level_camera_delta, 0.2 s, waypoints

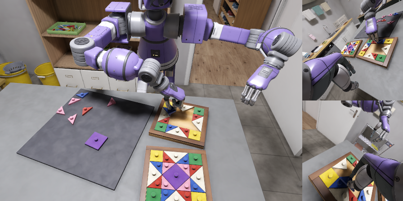R 101 572 586, 0 100 0, 100 0 -1, 4, tips 15 30 125, 16 55 126, 7 44 70, -10 41 62. L 383 488 554, 0 100 0, 73 0 68, 25, tips 15 -27 124, 21 -67 125, 4 -67 125, -12 -67 122. Base. Camera 638, 0 67 74, 100 -1 0

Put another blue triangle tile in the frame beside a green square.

R516499500500518500496t501505499i501495498m500500500r500500500 L500500500500500500499t500500500i500500499m500501500r500500500 B500500500
